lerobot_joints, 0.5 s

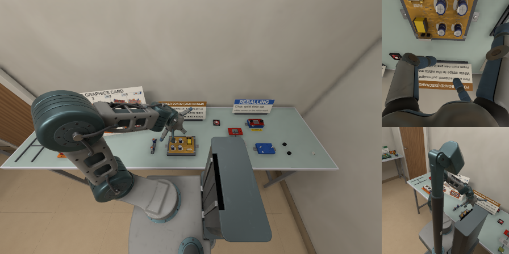R joints 16 121 3 130 -22 21 -81, 25 -390 160, -4 -51 -86, 73 -60 33, 62, tips 0 -41 157, 124 0 138, 0 40 158, -124 0 138. Torso joints 581. Base. Head -90 52. Camera -60 88 746, 0 -62 -79, -100 0 0
{"j1.pos": 15.7, "j2.pos": 121.3, "j3.pos": 3.4, "j4.pos": 130.2, "j5.pos": -21.8, "j6.pos": 21.2, "j7.pos": -80.6, "grip.pos": 39, "thumb_x.pos": 0.0, "thumb_y.pos": -40.6, "thumb_z.pos": 157.4, "index_x.pos": 123.8, "index_y.pos": 0.0, "index_z.pos": 138.2, "middle_x.pos": 0.0, "middle_y.pos": 40.3, "middle_z.pos": 157.6, "ring_x.pos": -123.8, "ring_y.pos": 0.0, "ring_z.pos": 138.4, "t1.pos": 580.9, "forward.pos": 0.0, "left.pos": 0.0, "turn_left.pos": 0.0, "pan.pos": -90.0, "tilt.pos": 52.0}

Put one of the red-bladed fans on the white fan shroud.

{"j1.pos": 25.6, "j2.pos": 119.2, "j3.pos": 15.5, "j4.pos": 117.6, "j5.pos": -18.7, "j6.pos": 17.5, "j7.pos": -106.0, "grip.pos": 39, "thumb_x.pos": 0.0, "thumb_y.pos": -40.7, "thumb_z.pos": 157.4, "index_x.pos": 124.5, "index_y.pos": 0.0, "index_z.pos": 138.1, "middle_x.pos": 0.0, "middle_y.pos": 40.4, "middle_z.pos": 157.5, "ring_x.pos": -123.9, "ring_y.pos": 0.0, "ring_z.pos": 138.5, "t1.pos": 581.1, "forward.pos": -0.2, "left.pos": 0.0, "turn_left.pos": 0.0, "pan.pos": -90.0, "tilt.pos": 52.0}
